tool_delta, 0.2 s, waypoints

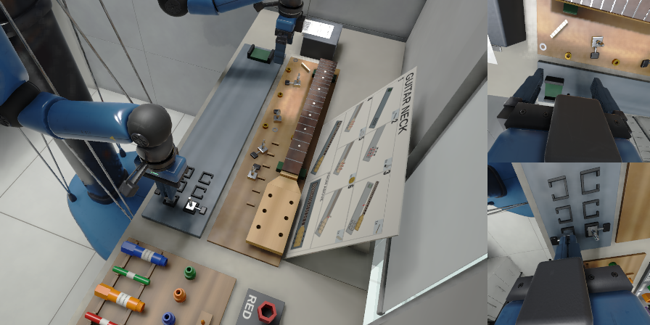R -147 678 394, 0 100 0, 94 0 -35, 6. L 145 654 884, 0 100 0, -33 0 -94, 94. Base. Camera 742, 3 82 57, 100 -3 0

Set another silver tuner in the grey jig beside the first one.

R500500504503503499494 L500500500 B500500500
